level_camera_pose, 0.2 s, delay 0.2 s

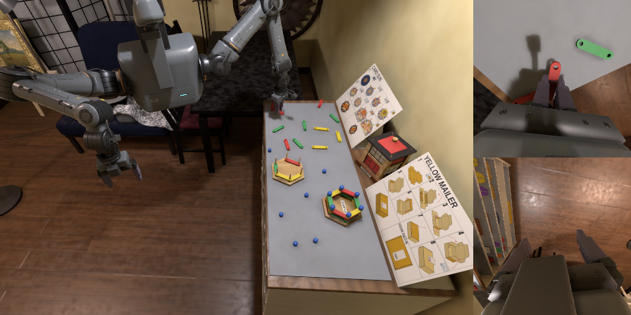R -441 733 557, 0 100 0, -96 0 -28, 94. L 207 943 1204, 1 100 1, -72 1 -70, 17. Base. Camera 1011, -3 75 66, 100 4 0
R390683389500600500404500472094 L552736551501600501428501430017 B500500500

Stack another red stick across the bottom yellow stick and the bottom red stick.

L555731528501600500417501445000
